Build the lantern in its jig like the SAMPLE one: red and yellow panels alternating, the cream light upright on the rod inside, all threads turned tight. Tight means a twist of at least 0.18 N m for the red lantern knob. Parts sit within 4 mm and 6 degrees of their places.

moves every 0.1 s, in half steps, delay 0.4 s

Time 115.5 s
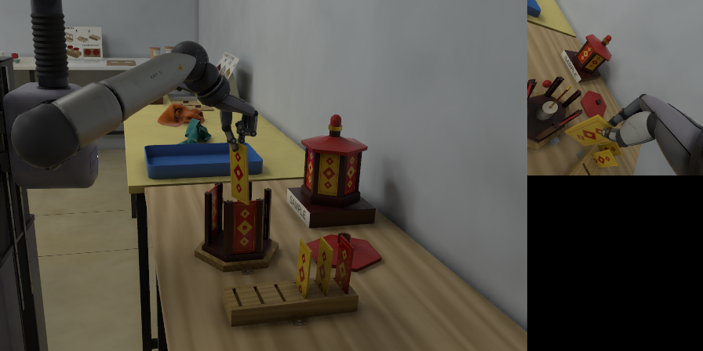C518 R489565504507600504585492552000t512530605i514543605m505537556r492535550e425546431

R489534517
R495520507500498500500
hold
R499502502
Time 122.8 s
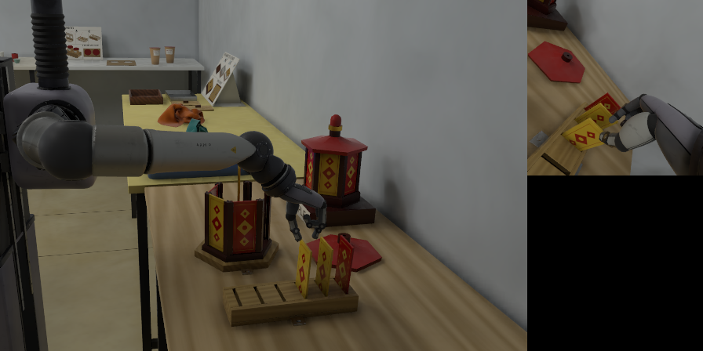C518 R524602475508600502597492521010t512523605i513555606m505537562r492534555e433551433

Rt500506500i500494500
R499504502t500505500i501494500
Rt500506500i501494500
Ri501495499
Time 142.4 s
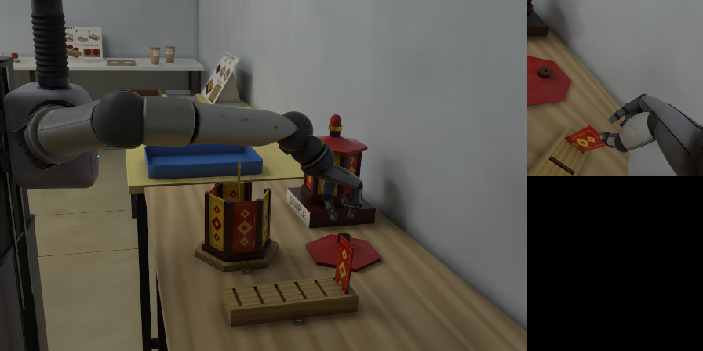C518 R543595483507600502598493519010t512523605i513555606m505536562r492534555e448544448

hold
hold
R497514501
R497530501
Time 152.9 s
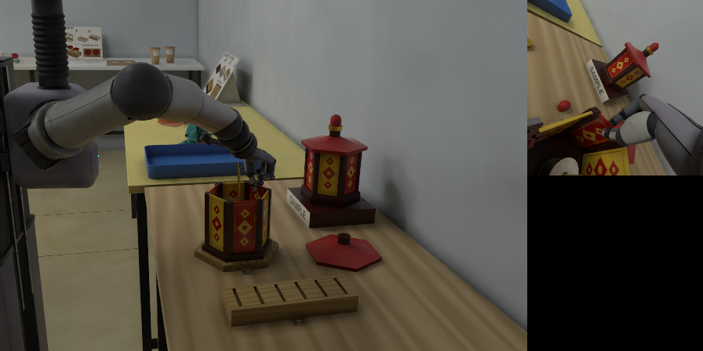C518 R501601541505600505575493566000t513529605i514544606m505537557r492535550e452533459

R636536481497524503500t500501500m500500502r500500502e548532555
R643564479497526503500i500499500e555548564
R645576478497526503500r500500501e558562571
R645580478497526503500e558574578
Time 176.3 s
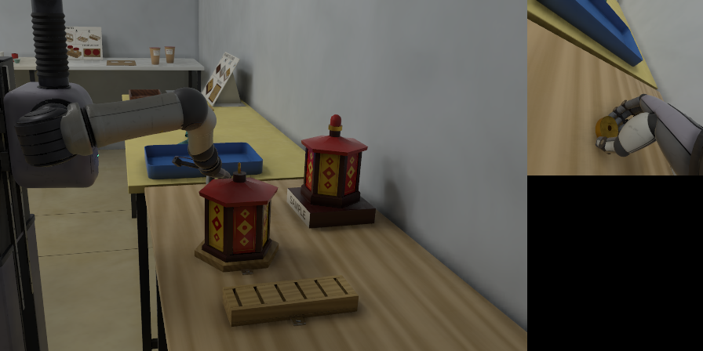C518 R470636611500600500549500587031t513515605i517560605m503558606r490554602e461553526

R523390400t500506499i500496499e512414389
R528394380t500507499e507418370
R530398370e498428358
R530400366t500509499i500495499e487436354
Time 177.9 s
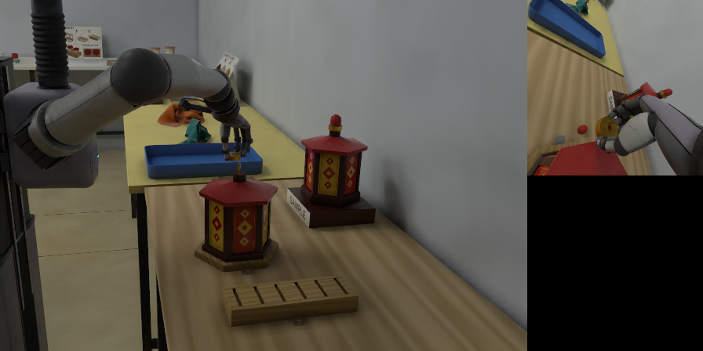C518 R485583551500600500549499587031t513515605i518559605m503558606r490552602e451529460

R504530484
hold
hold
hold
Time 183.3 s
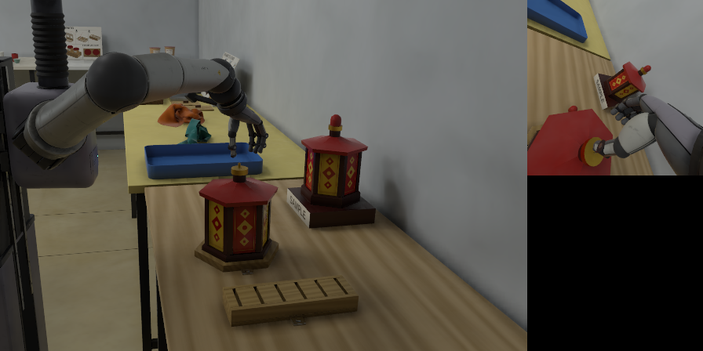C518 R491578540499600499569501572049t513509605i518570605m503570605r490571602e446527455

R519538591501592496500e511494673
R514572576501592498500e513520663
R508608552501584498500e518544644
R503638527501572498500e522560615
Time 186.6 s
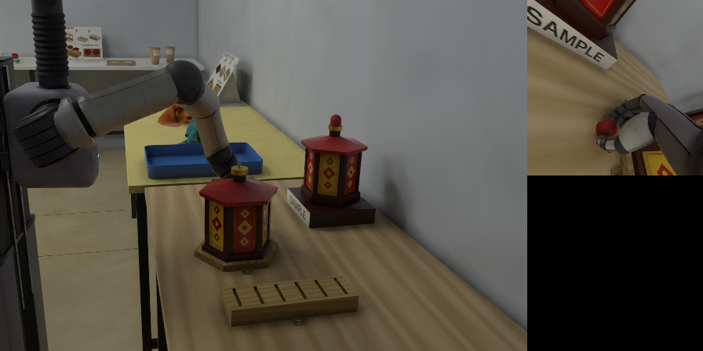C518 R497635564500600500591500458031t512517605i517560605m503560605r490561602e459539521

Rt501507499i500496499
Rt501513498i499494499m500499499
R499494502t501511498
R499468504m500498499
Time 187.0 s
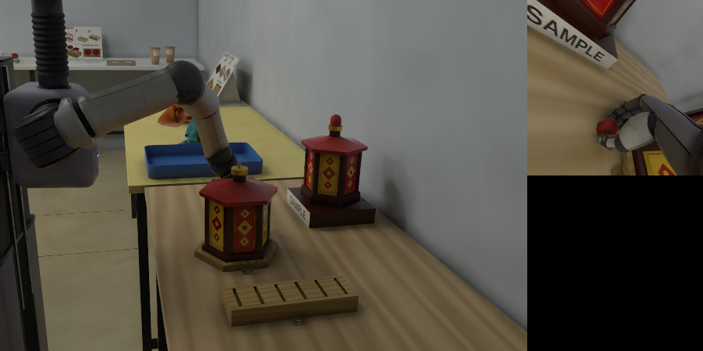C518 R497635564500600500591500458025t512519605i518557606m503556605r490555602e459539521

R501436509i500493498m500497499e491466484
R503396520500496500500i500492498e485450477
R507368533500490500500e480440473
R506354534500474500500t500510498e476430461
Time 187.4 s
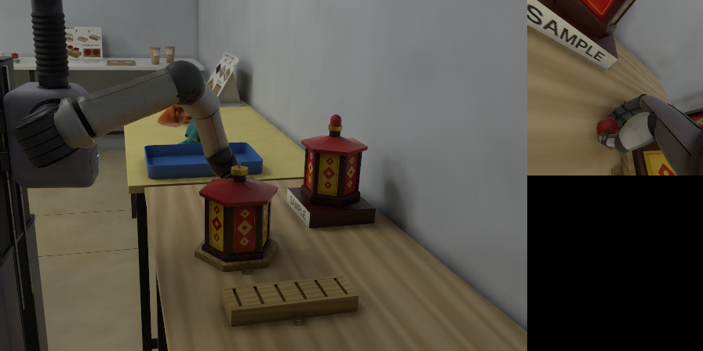C518 R497635564500600500591500458023t513521605i517557606m503556605r490550602e459539521

R505352527500456500500e476428446
R501370513498442499500e479434430
R499390504498432499500
R497408497500428500500t501511498
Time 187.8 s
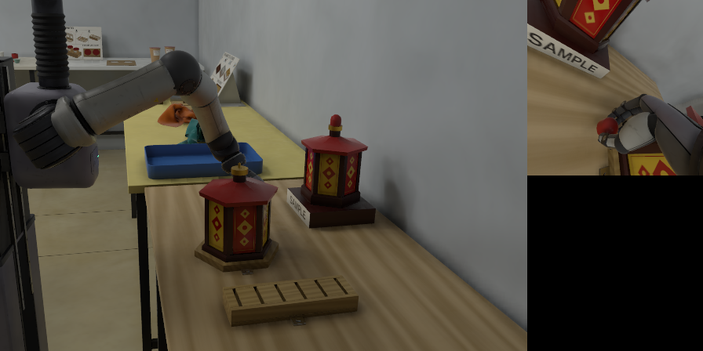C518 R498622566500600500592500460023t513521605i518557606m503556605r490550602e457533518

R496420494500426500500i500492498
R496428494500426500500t501512497m500496499
R497432492500426500500e500496410
R495436490500426500500e504508410
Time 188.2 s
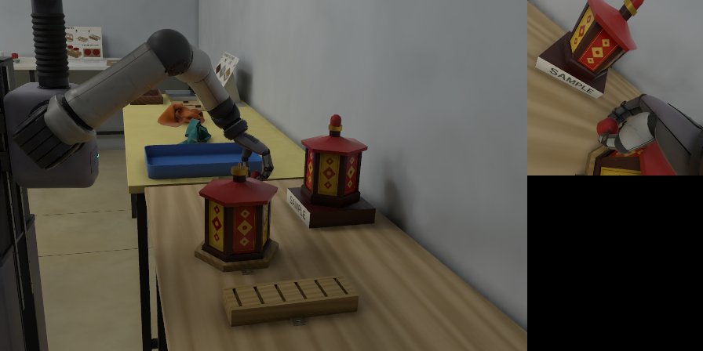C518 R499602569500600500599500485023t512521605i518557606m503556605r490550602e454522509

R497440486500426500500e509518409
R494446481500426500500
R494450476500426500500
R492456471500426500500
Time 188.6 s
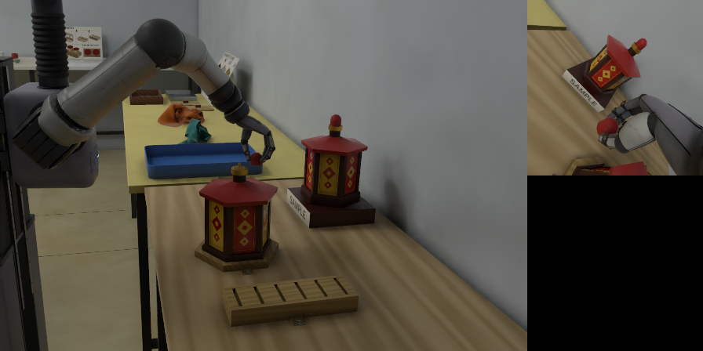C518 R498590568500600499597500524022t512521605i518557606m503556605r490550602e453518496

R491464467500424500500
R490470460501424498500
R489476455501424498500e514564435
R488482453500426500500
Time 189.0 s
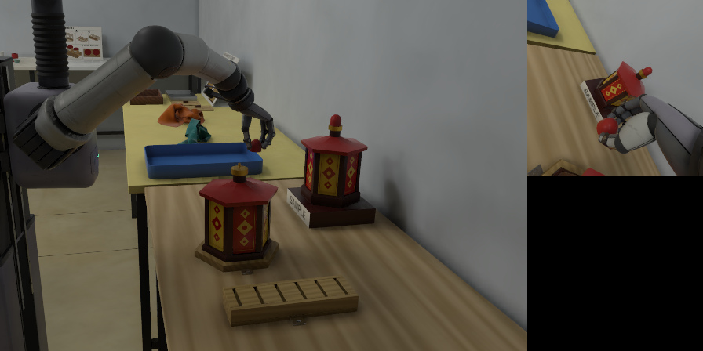C518 R497581566500600499580501560022t512521605i518557606m503556605r490550602e454521482

R487486450500426500500
R486490448500426500500
R485490445500424500500
R483492444500424500500
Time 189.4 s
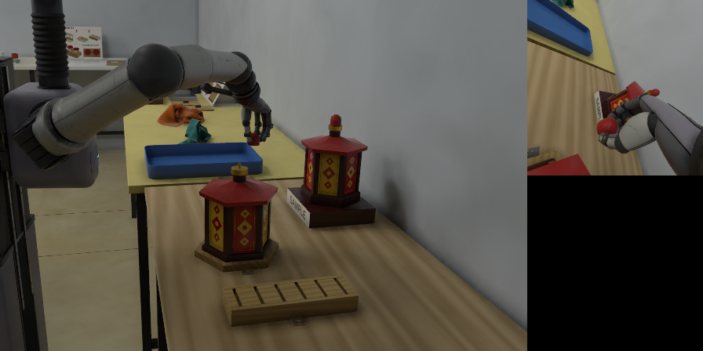C518 R496576560500600500550500586022t512521605i518557606m503556605r490550602e456529471

R485490445500424500500
R484492447500424500500e509534493
R484492447500426500500e511530500
R484492447500426500500
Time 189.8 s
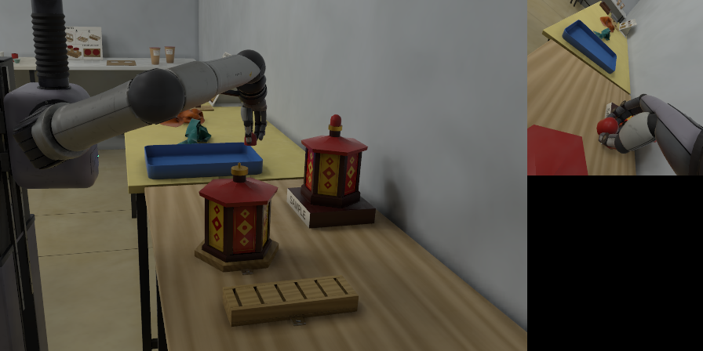C518 R494575552500600500513500599022t512521605i518557606m503556605r490550602e457537464

R484492447500426500500
R486494448500426500500
R486500452499428502500
R487508461499434502500
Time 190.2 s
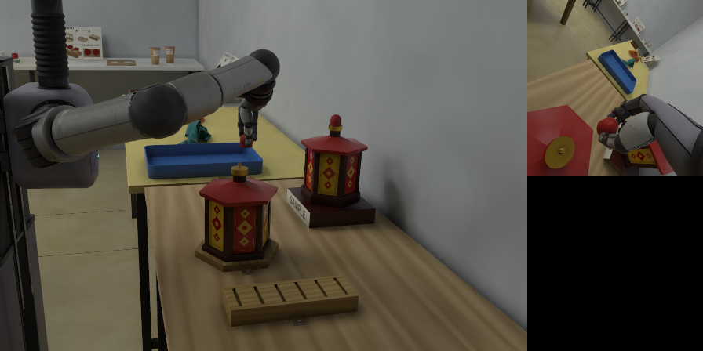C518 R492573543500600500473500596022t512521605i518557606m503556605r490550602e459543462

R490518470497442501500
R494526483498452499500
R495528492498464499500
R496522499500478500500
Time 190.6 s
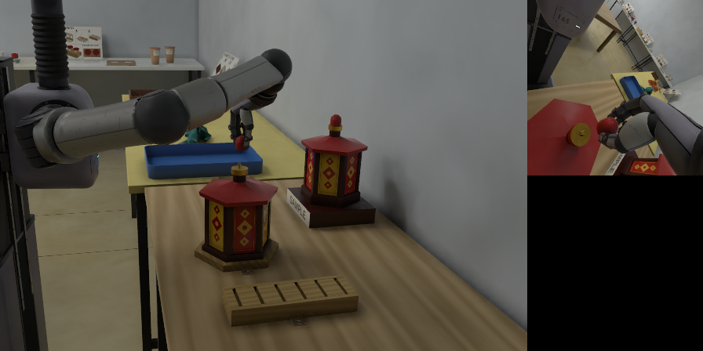C518 R490573534500600500438500579022t512521605i518557606m503556605r490550602e460545464

R497512501500488500500
hold
hold
hold
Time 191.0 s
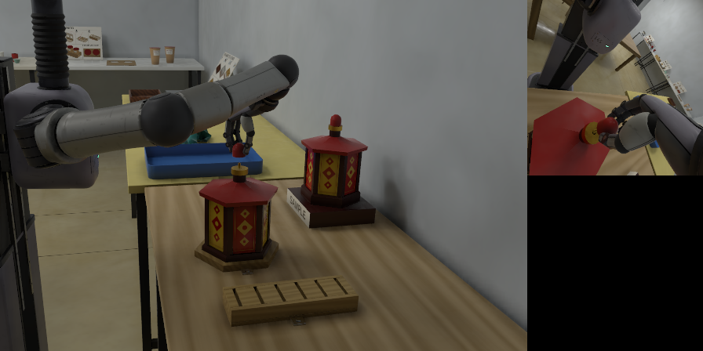C518 R489576530500600500419500558022t512521605i518557606m503556605r490550602e462547466

hold
hold
hold
R497498503
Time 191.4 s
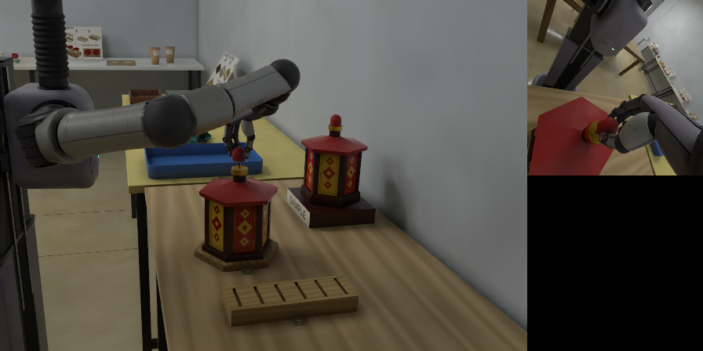C518 R489578530500600500416500554022t512521605i518557606m503556605r490550602e462547467

Rt502511497i499491497m501496498
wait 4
R499502504
R499508504
R499512504
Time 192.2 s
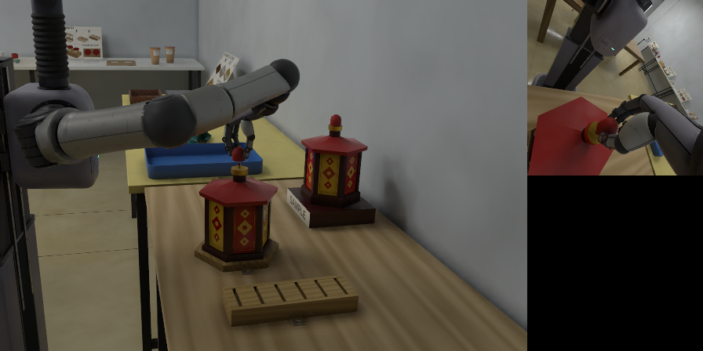C518 R489578530500600500416500554022t513520604i517556605m504555605r490550602e462547467

R499512502e503512499
R497512501
R497512501
R497512501
R497498503
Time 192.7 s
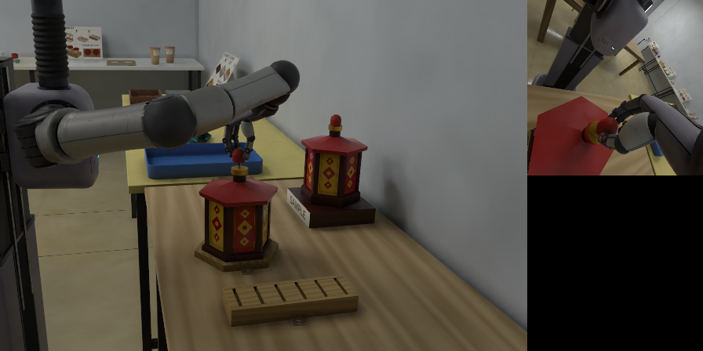C518 R489578531500600500416500554022t513520604i517556605m504555605r490550602e462548467

hold
R497488503
hold
hold
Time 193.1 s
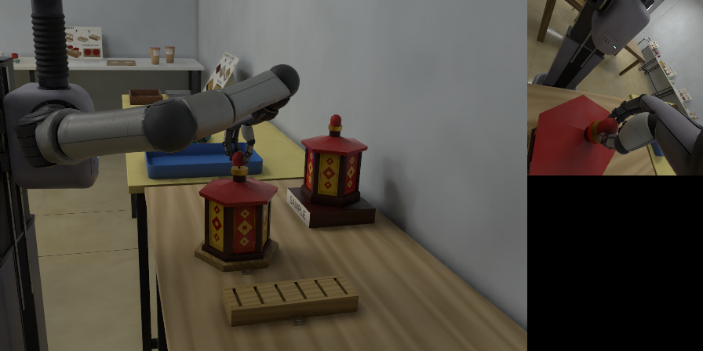C518 R489580530500600500416500554022t513520604i517556605m504555604r490550602e462549467

hold
R497488501
R497482501
R497482501t500513497i500493498
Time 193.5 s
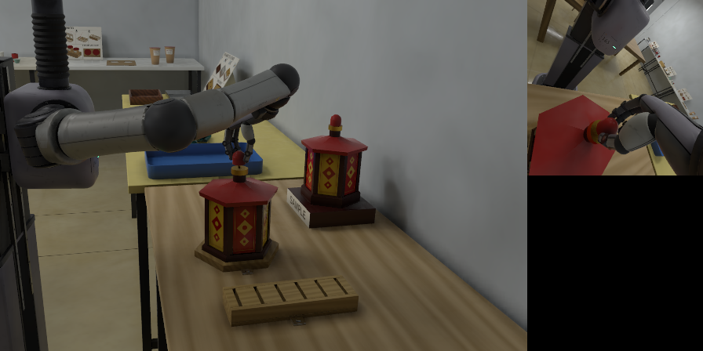C518 R489580531500600500416500554022t513520604i517556605m504555604r490550602e462549467

R499488502498500499500
R499494502
hold
hold
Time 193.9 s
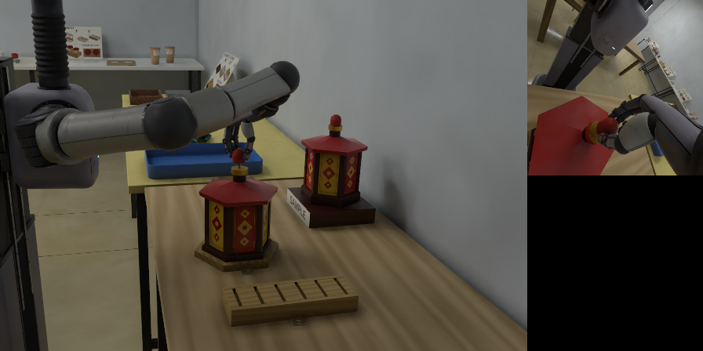C518 R489578530500600500416500554022t513520604i517556605m504555604r490550602e462548467

hold
R498502499
R501506498
R501510498
R500512500
R497512501
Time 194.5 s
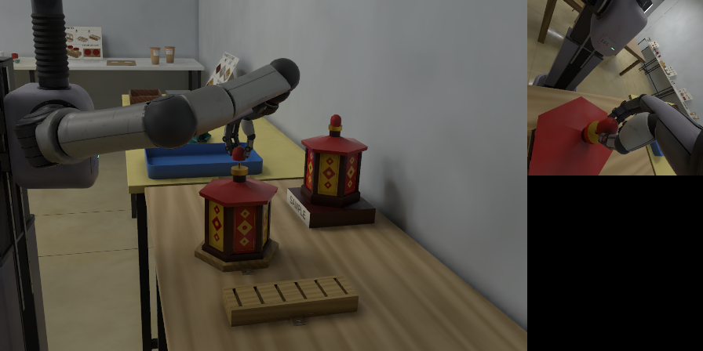C518 R489578530500600499416501554022t512521604i518556605m504555605r490550602e462547467

R497514501
R497514501
R499514502
R499494502
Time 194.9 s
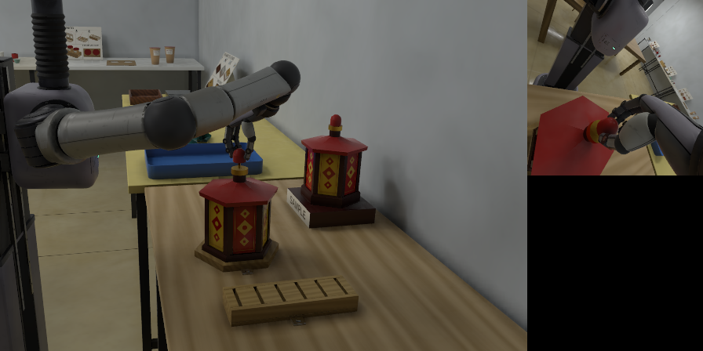C518 R489579530500600499416501554022t512521604i518556605m504555605r490550602e462548467

R497488501
Rt503512498i499492498
hold
hold
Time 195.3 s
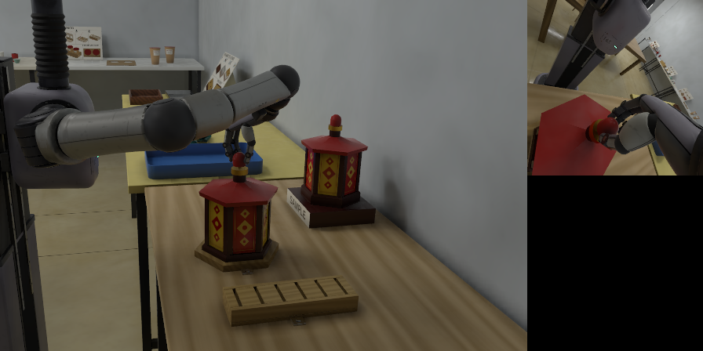C518 R489581530500600499416501554022t512521604i518556605m504555605r490550602e462549467

hold
R497490501
R497482503498500499500
R499482504
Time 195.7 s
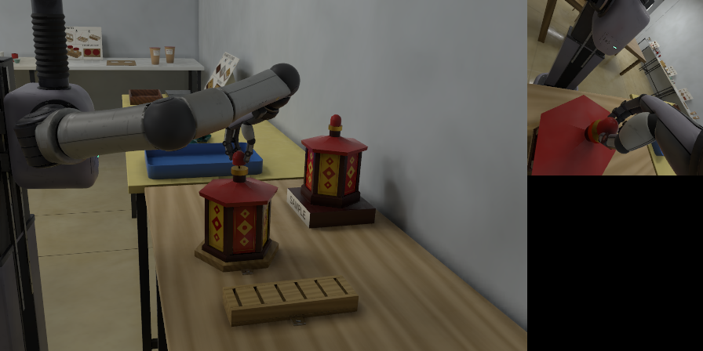C518 R489580530500600499416501554023t513521605i517557605m504555605r490550602e462548467

hold
Rt500512497
R497496501
hold
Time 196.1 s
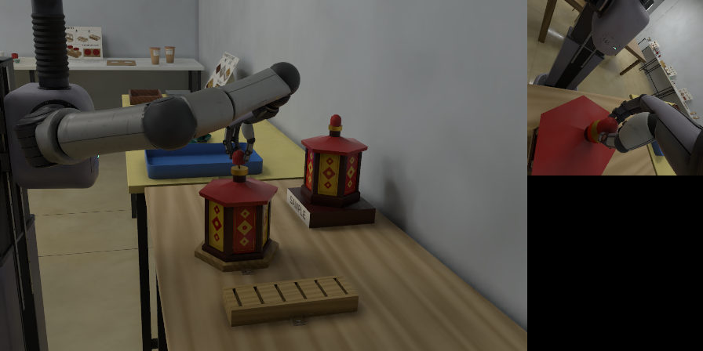C518 R489579530500600499416501554022t513521605i517557605m504555605r490550602e462548467

hold
hold
R500502504
R500506504
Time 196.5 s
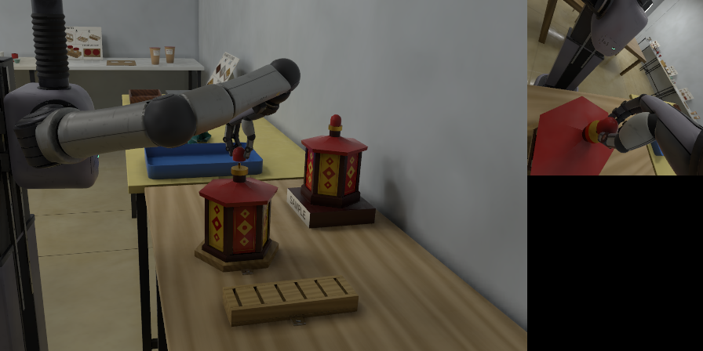C518 R489578530500600499416501554022t513521605i517557605m504555605r490550602e462547467

R500512504
R501512503
R499514502
R499514502
R497514501
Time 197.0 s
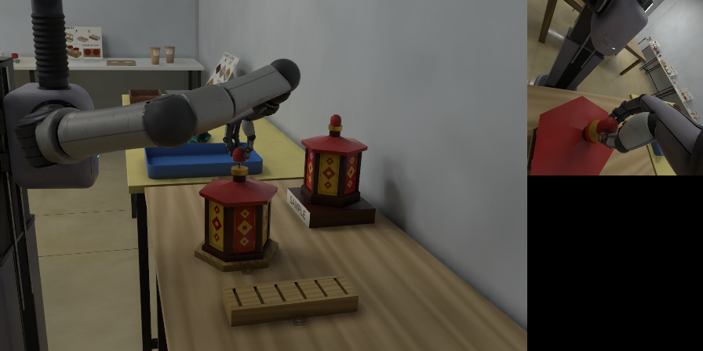C518 R489578530500600499416501554022t513521605i517557605m504555605r490550602e462547468

R499496502
R499490502
hold
Rt499511497
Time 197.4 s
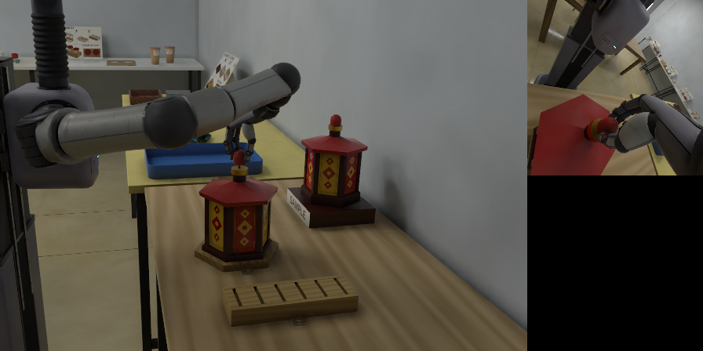C518 R490580530500600499416501554022t513521605i517557605m504555605r490550602e462548468

hold
hold
R497492501497500501500
R496486500
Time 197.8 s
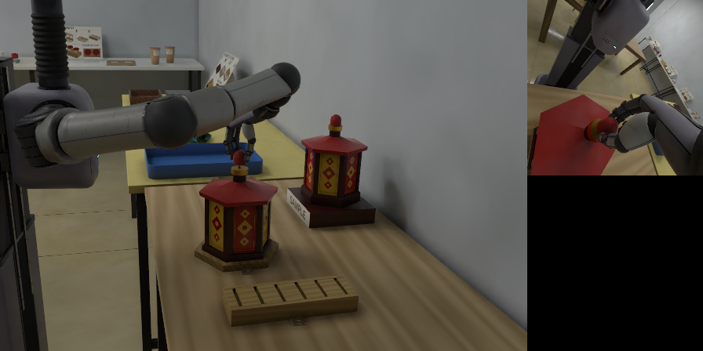C518 R490580530500600499416501554022t513521605i517557605m504555605r490550602e462548468

hold
R497490503499500502500
hold
hold
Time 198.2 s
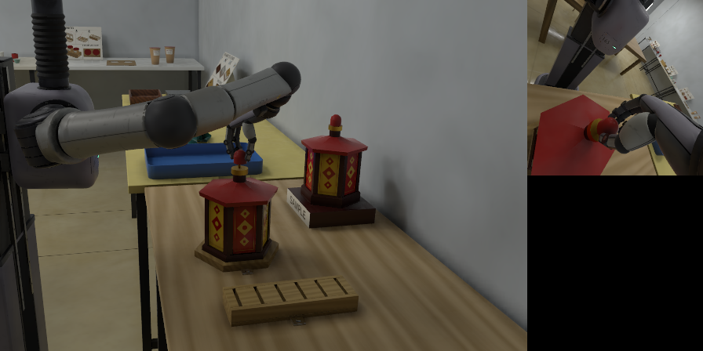C518 R490579530500600498416501554023t512521605i517556605m504555605r490550602e462548468

Rt502512497
hold
R497500501
R496502500
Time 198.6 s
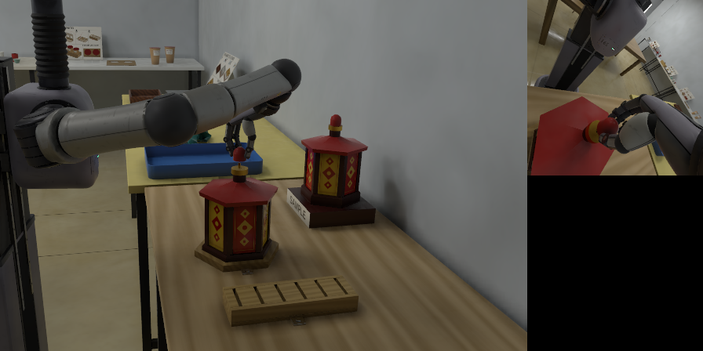C518 R489578530499600498416501554023t512521605i517556605m504555605r490550602e462547468

R494506500497500501500
R494510500
R496512500
R497512501
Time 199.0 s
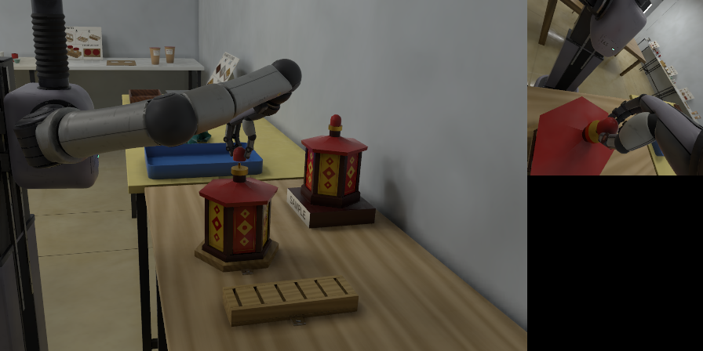C518 R489578530499600498416501554022t512521605i517556605m504555605r490550602e462547468

R497512501
R497498501
hold
hold
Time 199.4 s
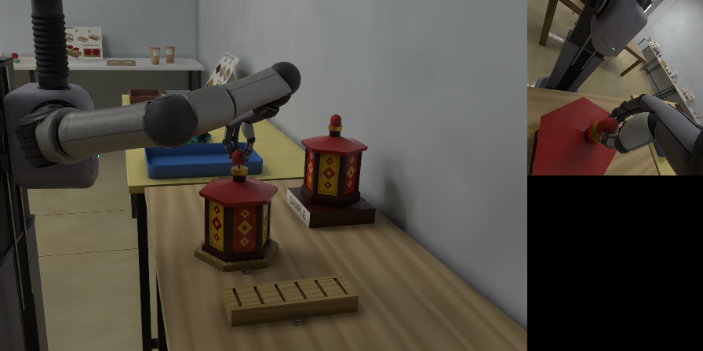C518 R489580530499600497416501554022t512521605i517556605m504555605r490550602e462547468

hold
hold
hold
R501492503
